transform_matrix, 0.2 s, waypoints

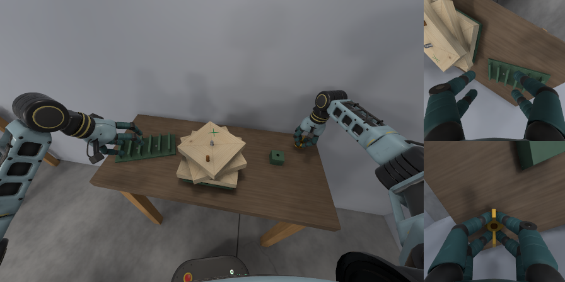R 545 -457 48, 1 1 -100, 62 78 2, 0, tips 19 -9 131, 19 7 131, -19 8 130, -19 -9 131. L 487 217 199, 32 -37 -87, -9 91 -41, 61, tips 19 39 131, 19 -39 131, -19 -39 131, -19 39 131. Base. Head -6 50. Camera 131 -9 602, 64 -7 -77, -11 -99 0
right matrix: -0.783 0.622 0.012 0.545 0.622 0.783 0.011 -0.457 -0.003 0.016 -1.000 0.048; gripper: 0.000; thumb: 0.019 -0.009 0.131; index: 0.019 0.007 0.131; middle: -0.019 0.008 0.130; ring: -0.019 -0.009 0.131
left matrix: -0.943 -0.088 0.322 0.487 -0.209 0.907 -0.366 0.217 -0.260 -0.412 -0.873 0.199; gripper: 0.061; thumb: 0.019 0.039 0.131; index: 0.019 -0.039 0.131; middle: -0.019 -0.039 0.131; ring: -0.019 0.039 0.131
base: 0.000 0.000 0.000
head: -0.110 0.872

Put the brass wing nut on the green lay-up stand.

right matrix: -0.873 0.484 0.063 0.549 0.487 0.872 0.051 -0.409 -0.030 0.075 -0.997 0.083; thumb: 0.019 0.007 0.123; index: 0.019 -0.017 0.117; middle: -0.019 -0.014 0.118; ring: -0.019 0.014 0.118
left matrix: -0.943 -0.082 0.322 0.487 -0.206 0.905 -0.372 0.218 -0.261 -0.417 -0.871 0.199; gripper: 0.062; ring: -0.019 0.040 0.130
base: 0.000 0.000 0.001
head: -0.104 0.872
